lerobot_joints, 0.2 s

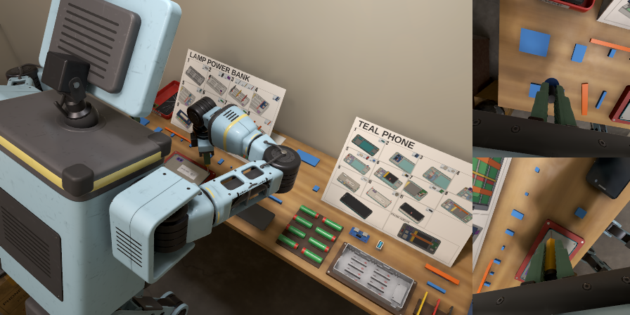R joints 97 20 -88 104 76 -90 131, 424 -34 97, 0 0 -100, -73 -68 0, 13. L joints 77 61 -65 113 74 -91 48, 433 318 88, 0 0 -100, -1 -100 0, 10. Torso joints 453. Base. Camera -218 -632 1075, 54 40 -75, 59 -81 -1
{"right_j1.pos": 96.6, "right_j2.pos": 19.8, "right_j3.pos": -88.2, "right_j4.pos": 103.7, "right_j5.pos": 76.3, "right_j6.pos": -90.1, "right_j7.pos": 130.7, "right_grip.pos": 12, "left_j1.pos": 77.1, "left_j2.pos": 60.8, "left_j3.pos": -65.2, "left_j4.pos": 113.1, "left_j5.pos": 73.6, "left_j6.pos": -91.3, "left_j7.pos": 48.2, "left_grip.pos": 9, "t1.pos": 453.2, "forward.pos": 0.0, "left.pos": 0.0, "turn_left.pos": 0.0}

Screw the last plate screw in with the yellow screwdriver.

{"right_j1.pos": 96.2, "right_j2.pos": 20.0, "right_j3.pos": -88.1, "right_j4.pos": 104.2, "right_j5.pos": 75.7, "right_j6.pos": -90.0, "right_j7.pos": 133.7, "right_grip.pos": 0, "left_j1.pos": 77.2, "left_j2.pos": 60.8, "left_j3.pos": -65.1, "left_j4.pos": 113.2, "left_j5.pos": 73.6, "left_j6.pos": -91.5, "left_j7.pos": 48.2, "left_grip.pos": 1, "t1.pos": 452.7, "forward.pos": 0.0, "left.pos": 0.1, "turn_left.pos": 0.0}
